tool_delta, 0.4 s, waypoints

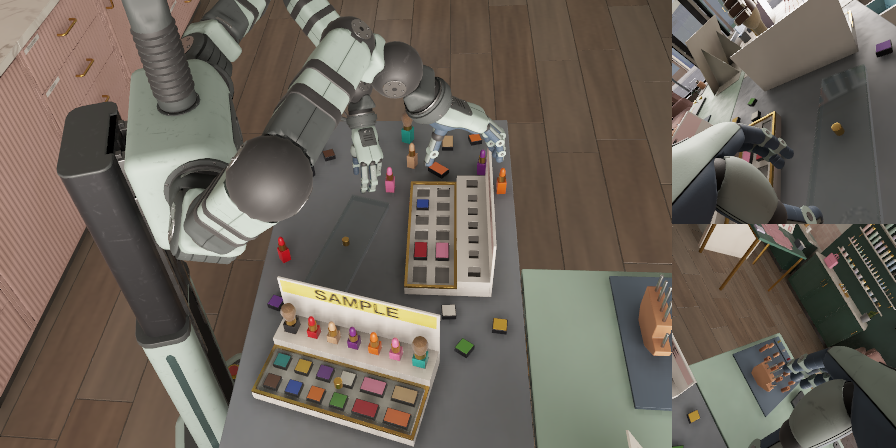R 118 670 759, 0 100 0, 99 0 17, 81, tips 13 -10 103, 18 89 104, 3 90 105, -11 90 102. L -48 1002 1077, -15 99 -6, -34 0 94, 49, tips 12 -8 104, 20 -70 105, 5 -70 105, -8 -34 55. Base. Camera 1120, -8 72 69, 99 10 0

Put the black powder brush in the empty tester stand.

R501500500500500500500 L557651506509513458501t500501500i500500500m500500500r500500500 B500500500
